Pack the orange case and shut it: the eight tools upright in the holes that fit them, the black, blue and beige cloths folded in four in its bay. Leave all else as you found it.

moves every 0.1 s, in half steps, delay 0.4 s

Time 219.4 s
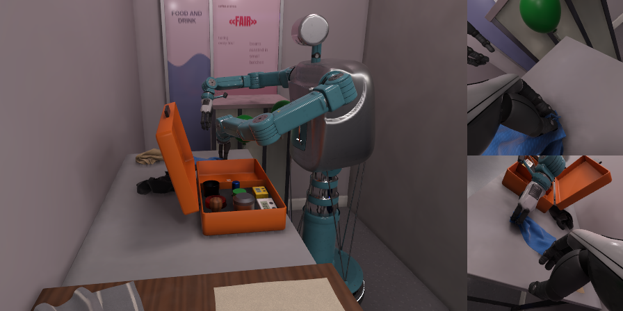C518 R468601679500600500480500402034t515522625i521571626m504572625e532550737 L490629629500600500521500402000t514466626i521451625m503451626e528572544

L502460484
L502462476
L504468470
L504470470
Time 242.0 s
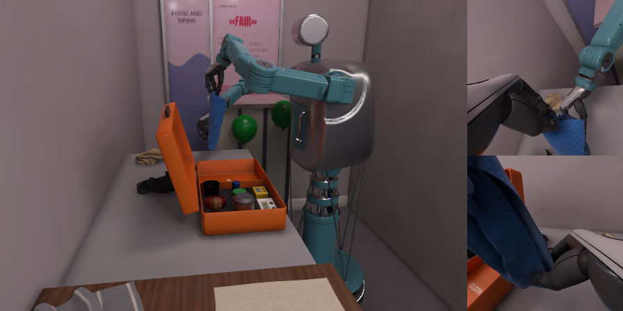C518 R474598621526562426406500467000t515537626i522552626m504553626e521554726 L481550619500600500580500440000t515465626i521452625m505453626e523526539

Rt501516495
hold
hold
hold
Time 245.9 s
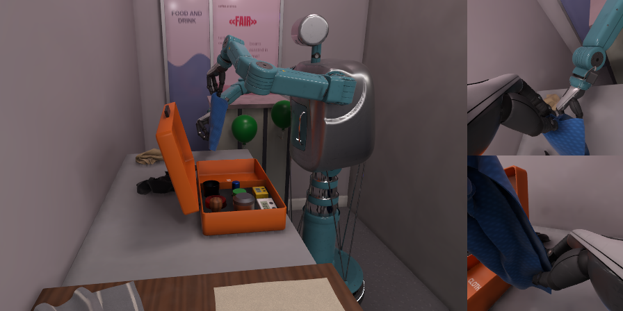C518 R473599621527565430408496461000t515536626i523551626m504552626e520553724 L483552619500600500577500436000t515465626i521452625m505453626e523527538

R486498492512476518500 L522522500500514498500
R486496492512476518500 L522524502500516498500
R486496492510478518500 L522526502500514500500
R486494492510478518500m501496498 L522526502500514500500
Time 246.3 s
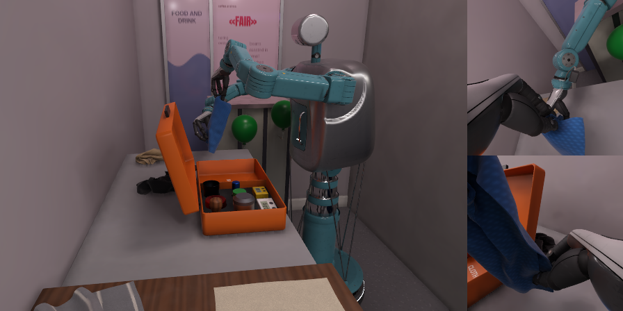C518 R470599620529574440417489446000t515537626i523551626m504552626e517555720 L488556620500600500570500429000t515465626i521452625m505453626e524530535

R486494494512478518500 L522526502500514500500
R486494492512478518500 L522526502500516500500
R488494492512478518500 L520526500500516500500
R490492494512478518500 L520528500500514500500
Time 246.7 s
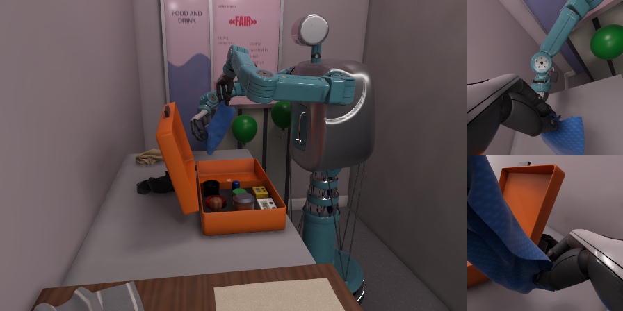C518 R467599618528583451429483431000t515537626i523551626m504552626e514556715 L492561620500600500562500421000t515465626i521452625m505453625e524534533

R490490494512478518500 L520530502500514500500
R492490494510478518500 L518532502500514500500
R494490492510478518500e488482480 L516532502500514500500
R494490492512478518500 L516532500500514498500
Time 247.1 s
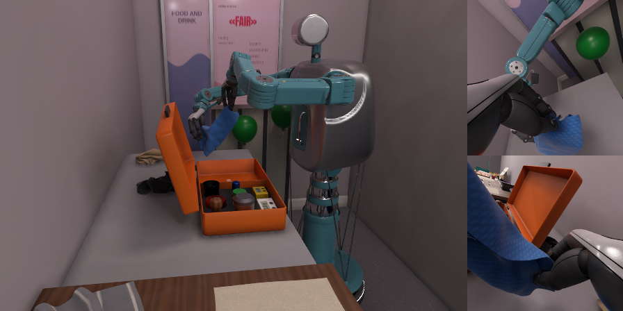C518 R464598617524590463444481419000t515537626i523551626m504552626e511555710 L497566620500600500553500415000t515465626i521452625m505453625e525538531

R494488492512478518500 L516532500500514498500
R494490494512478516500 L514532500500514500500
R496490494512476516500 L512530502500516500500
R498492494512476518500 L512530500500516500500
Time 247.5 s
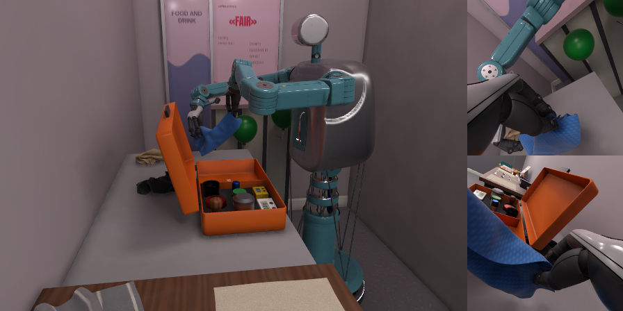C518 R462596616516595474461482410000t515537626i523551626m504552626e508553705 L501573621500600500543500410000t515465626i521452625m505453625e525543530

R500492494512478518500 L510530500500514500500
R502492496510478518500 L510530500500514500500
R502494496510478516500 L508528500500514500500
R502494496510480516500 L508526500500512500500
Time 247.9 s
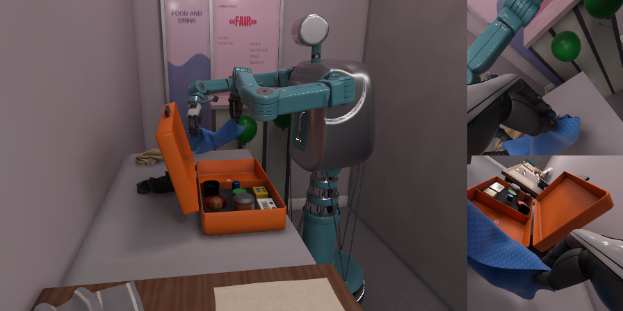C518 R461594615508599485479486403000t515537626i523551626m504552626e506550700 L504580621500600500533500406000t515465626i521452625m505453625e526547529

R502494496510484514500 L506522500500510500500
R502494496508486512500 L506520500500510500500e502504498
R502496498506488510500 L504516500500508500500
R502498498504490506500 L502512500500506500500
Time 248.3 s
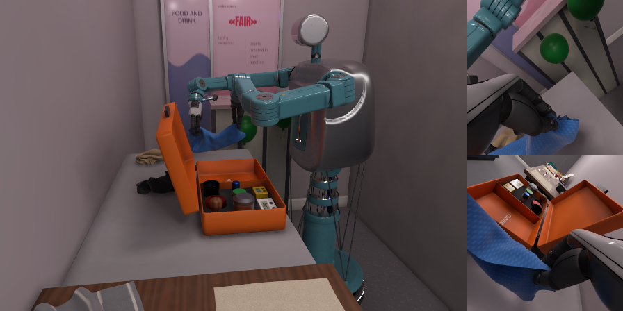C518 R461593615496600493497493400000t515537626i523551626m504552626e505548697 L506586621500600500523500403000t515465626i521452625m505453625e527552528

L502506500
hold
hold
hold
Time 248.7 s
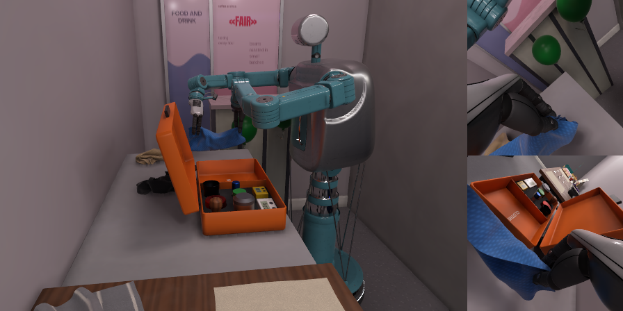C518 R461591614487599498508499400000t515537626i523551626m504552626e504546696 L507590621500600500516500401000t515465626i521452625m505453625e527553528

R500512500 L500512500
R500524500 L500526500
R500538502 L500538502
R498544502 L500544502
R498548504e502516500 L500548504
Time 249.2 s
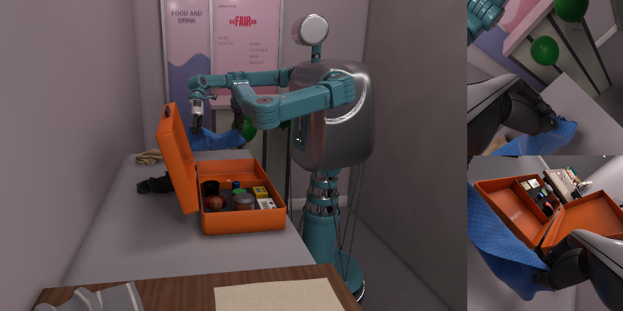C518 R461591614487599498511500401000t515537626i523551626m504552626e504545695 L507591621500600500515500401000t515465626i521452625m505453625e527554528

R500548504 L498548506
R498544514 L498544514
R496540524 L498540524
R494536534 L496536532
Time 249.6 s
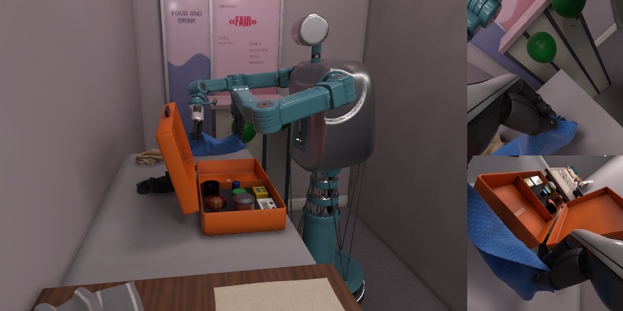C518 R460599614487599499511500401000t515537626i523551626m504552626e505549695 L508598621500600500514500401000t515465626i521452625m505453625e528558528

R494532538 L494532536
R494532538 L494532538
R494532538 L496532540
R494530540 L494530540
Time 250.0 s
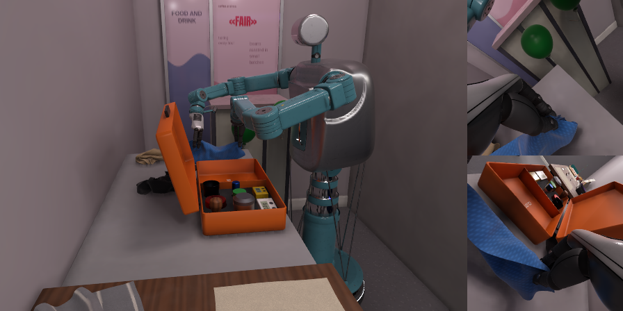C518 R460608617487599498511500401000t515537626i523551626m504552626e505553696 L507608624500600500515500401000t515465626i521452625m505453625e529563531

R494530542 L494528540
R492528542 L494528542
R492526542 L494526542
R494524542 L494524542
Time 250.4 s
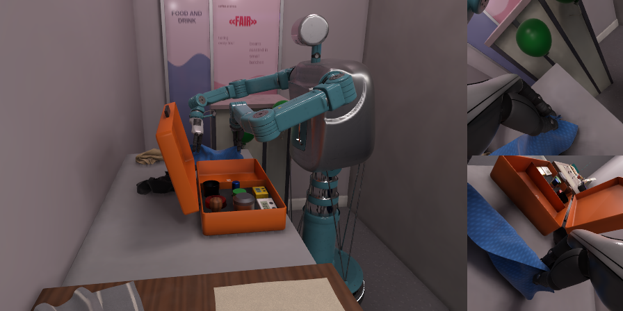C518 R459615625487599498511500401000t515537626i523551626m504552626e508557701 L506615632501600500514500401000t515465626i521452625m505453625e527567539

R496524540e508504518 L494524540
R494520536 L494520534
R494516528 L496516528
R496514522 L496514524e500498524
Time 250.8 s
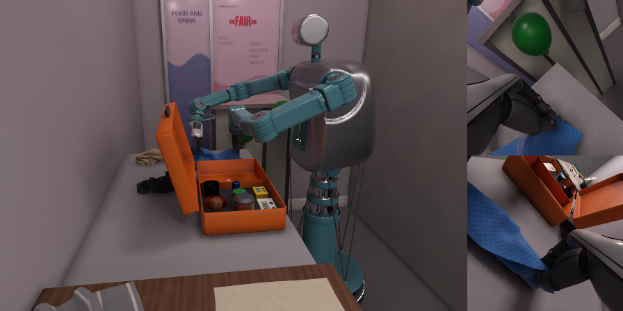C518 R457621634487599498511500401000t515537626i523551626m504552626e510560705 L505621641501600500514500401000t515465626i521452625m505453625e527570548

R498510518 L498510518
R500506510 L498504510
L500502502
hold
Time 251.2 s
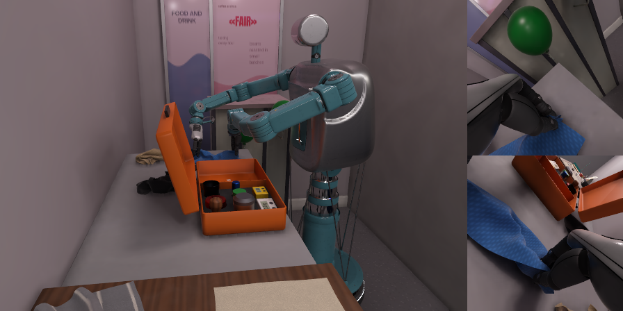C518 R456626642487599498511500401000t515537626i523551626m504552626e512562708 L503626648501600500514500401000t515465626i521452625m505453625e527572556

hold
Rt501514496i498491497 Li499506498m500504498
Rt500506497i498499499m500503499 Lt501493497i500497500m499495500
Rt500491499i500514501m500516500 Lt500511499i501479502m499478501
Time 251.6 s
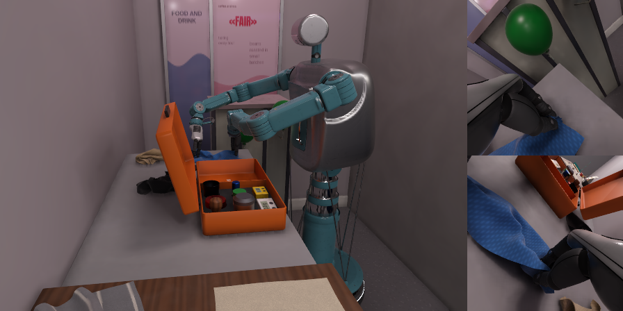C518 R456627644487599498511500401000t515537626i523551626m504552626e512562709 L503627651500600500514500401000t515465626i521452625m505453625e527572559

Rt500481499i499523501m500520500 Lt500524499i500471501m500469500
Rt500479500i500524500m500516500 Lt500526500i500475500m501476500
Rt500486500i499517499m500513500 Lt500517500i500483499m501485499
Lt500506500i500492499m500492500
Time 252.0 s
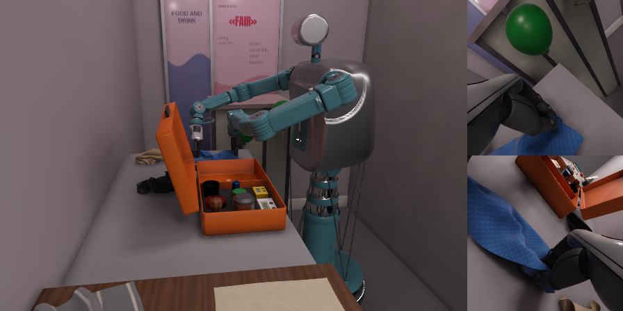C518 R456627644487599498511500401000t515536626i522551626m504552625e512562709 L503627651500600500515500401000t515464625i521451625m504452626e527572559

Ri500503499 Lm500495500
hold
hold
hold
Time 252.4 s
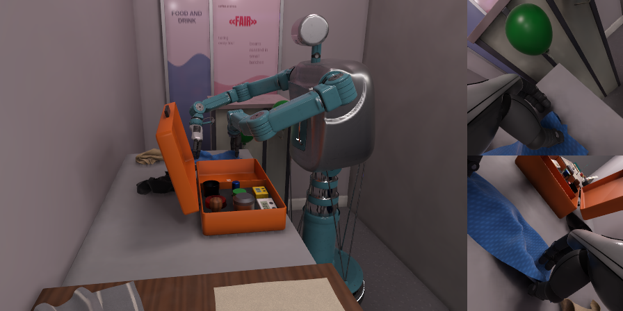C518 R456627644487599498511500401040t515518625i521574626m504572625e512562709 L503627651500600500515500401049t515487625i521422626m504423626e527572559

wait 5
R500498502 L500498500
R498482506 L500484498
R498466512 L500466494
R498454522 L500450482
R498448528 L502442468
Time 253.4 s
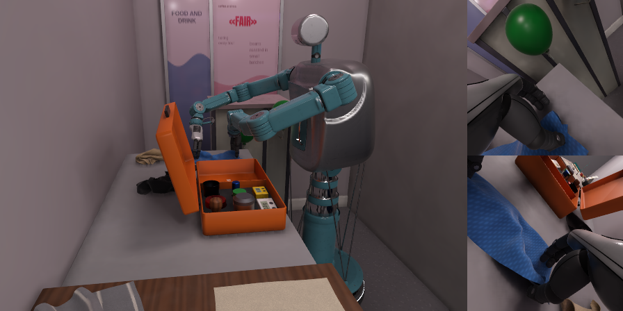C518 R456627644487599498511500401045t515516625i521577625m504577625e512562709 L503627651500600500515500401055t515488625i521418626m504418626e527572559

R500446532 L504442454
R500452536 L504444446
R500456536500502500500 L502448440500498500500
R502462534500504498500 L502454436500494498500
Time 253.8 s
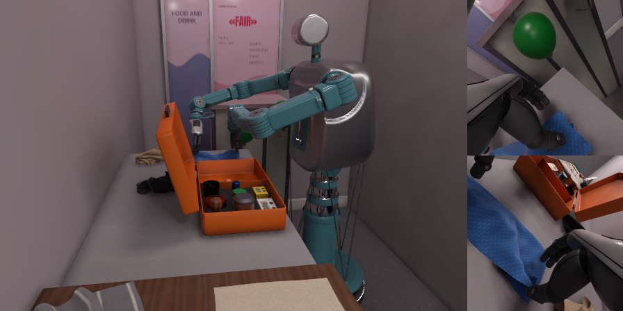C518 R456619647486599498511500401045t515516625i521577625m504577625e513559711 L503619648500600500515500401055t515488625i521418626m504418626e526569556

R500470530500508494500e506478518 L500462430500488498500
R500476526500512492500 L500470424498482500500e516478428
R500482524500514490500 L498476422498478500500e520478430
R502484522500514490500 L498478422500478500500
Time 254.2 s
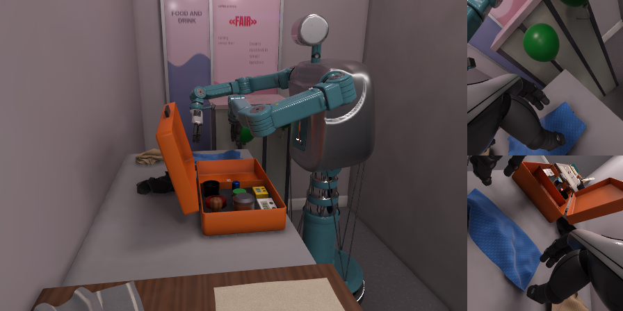C518 R456609655486599499510500400045t515516625i521577625m504577625e515555717 L504607636500600501516501401055t515488625i521418626m504418626e525564545

R500484522500514492500 L498480424500478498500
R500484520500514492500 L498480428500480498500
R500486518500512492500 L496482438500482500500
R500490516500510494500 L498486446498486500500
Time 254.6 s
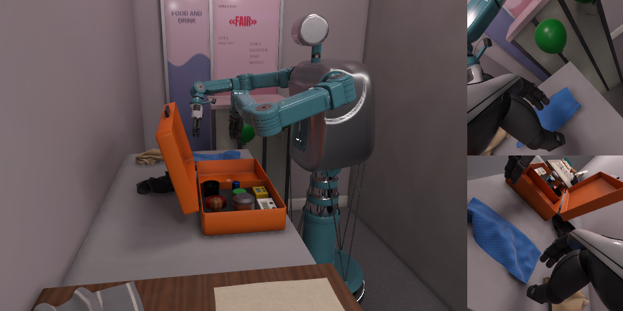C518 R456604661492600499501499400045t515516625i521577625m504577625e517551721 L504601620500600500529500404055t515488625i521418626m504418626e528560530

R500492512500506496500 L498488458498488500500
R502494508502504496500 L498492468500492500500
R500496506502504498500 L500496482500496500500
R500498502500502500500
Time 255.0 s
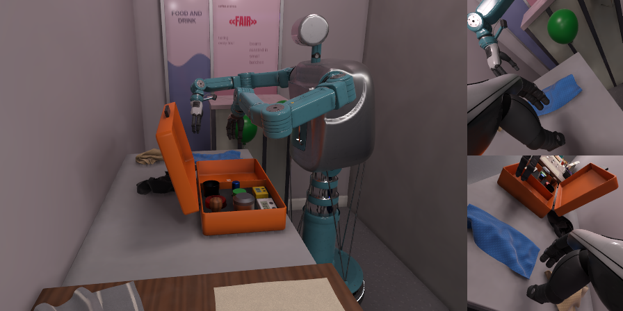C518 R456601665498600500491500400045t515516625i521577625m504577625e518549723 L503597606500600501543501410055t515488625i521418626m504418626e535558516

hold
hold
R502502494500508500500t500498500i500502500m500502500
R502504488500518500500t500493500i500508500m500508500
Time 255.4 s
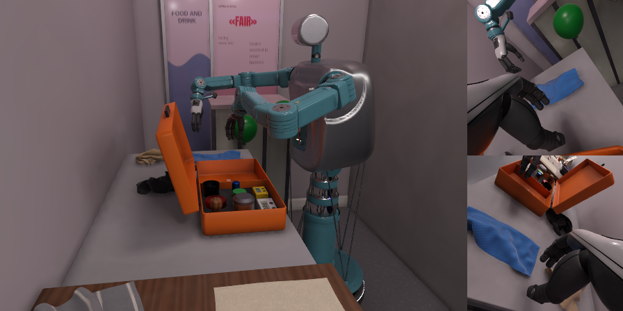C518 R457600666500600501488501401045t515516625i521577625m504577625e518549724 L503595600499600500547501412055t515488625i521418626m504418626e539556511

R504506482500526500500t500492500m500508500
R506508478500530500500
R506508476500534500500
R504508476500534500500
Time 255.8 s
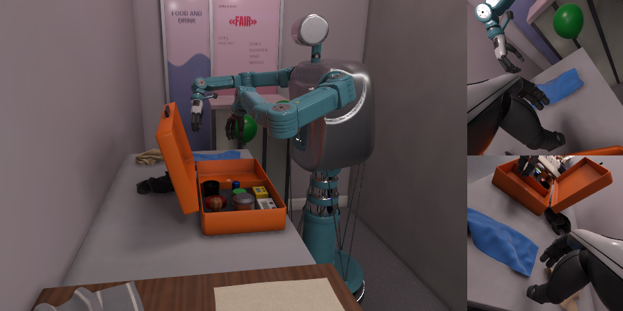C518 R457600665500600500484500401047t515516625i521578625m504578625e519549724 L503595600500600500547500412055t515488625i521418626m504418626e539556511

R506508476500534500500
R506508474500536500500
R506508474500536500500e500488502
R506508474498536500500
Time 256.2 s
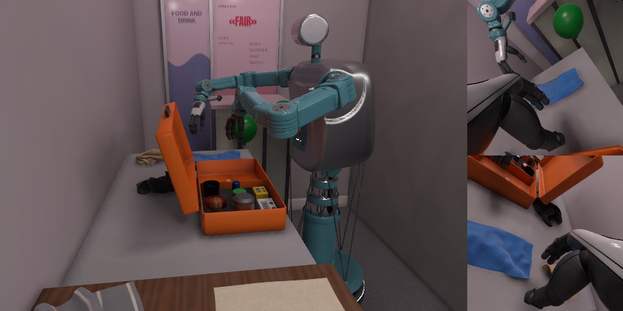C518 R458602661500600501462501408061t515509625i521585625m504585625e521548727 L503595600500600500547500412055t515488625i521418626m504418626e539556511

R506508474498534500500
R506508474500534500500
R506508476500536500500
R506508474500536500500
